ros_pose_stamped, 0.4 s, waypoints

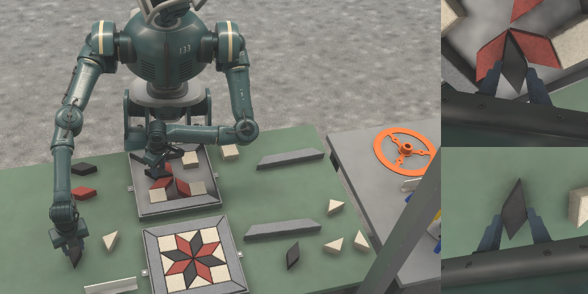R 633 -313 45, 1 1 -100, -40 92 1, 40. L 328 -39 60, 0 -1 -100, 81 -58 0, 40. Base. Camera 1531 1 1584, -65 10 -76, 8 100 6
right_pose: {position: {x: 0.6329, y: -0.3127, z: 0.0445}, orientation: {x: -0.202, y: 0.979, z: 0.005, w: 0.006}}
right_gripper: {position: 0.0399}
left_pose: {position: {x: 0.3284, y: -0.0387, z: 0.0598}, orientation: {x: 0.889, y: 0.458, z: -0.002, w: 0.002}}
left_gripper: {position: 0.0397}
base: {forward: 0.0000, left: 0.0000, turn_left: 0.000}

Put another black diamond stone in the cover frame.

right_pose: {position: {x: 0.6329, y: -0.3130, z: 0.0446}, orientation: {x: -0.202, y: 0.979, z: 0.005, w: 0.006}}
right_gripper: {position: 0.0283}
left_pose: {position: {x: 0.3283, y: -0.0370, z: 0.0529}, orientation: {x: 0.889, y: 0.458, z: -0.001, w: 0.000}}
left_gripper: {position: 0.0284}
